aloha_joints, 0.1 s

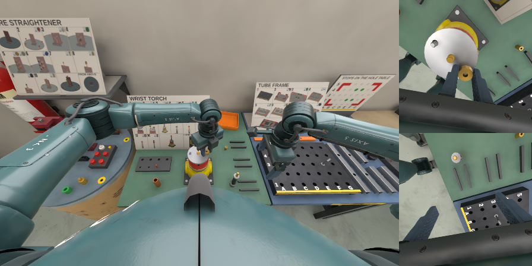R joints 65 63 -76 128 -104 91 -23, 345 -236 221, 0 0 -100, 100 -6 0, 104. L joints 76 10 -93 90 -104 85 113, 414 -29 180, -1 0 -100, 53 -85 -1, 24. Torso joints 500. Base. Head 0 49. Camera 107 0 645, 66 0 -75, 0 -100 0
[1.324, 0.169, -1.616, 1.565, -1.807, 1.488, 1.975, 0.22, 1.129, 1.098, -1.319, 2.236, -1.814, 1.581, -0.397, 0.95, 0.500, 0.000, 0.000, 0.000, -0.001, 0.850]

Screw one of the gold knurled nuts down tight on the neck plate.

[1.346, 0.172, -1.642, 1.568, -1.785, 1.462, 1.525, 0.00, 1.129, 1.098, -1.319, 2.236, -1.814, 1.581, -0.397, 0.95, 0.500, 0.000, 0.000, 0.000, -0.002, 0.849]
